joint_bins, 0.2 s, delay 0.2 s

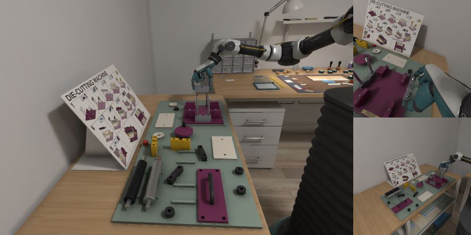R joints 13 61 92 72 -61 18, 503 -484 126, 7 37 -93, 98 -17 0, 43, tips 14 7 124, 15 86 125, 6 45 62, -10 43 56, -22 42 51. Torso joints 347. Base. Camera 711 512 455, -7 -90 -44, -99 10 -4

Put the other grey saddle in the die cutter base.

128 118 120 123 131 119 74 128 128 128 128 128 128 128 128 128 128 128 128 128 128 128 128 128 128 128
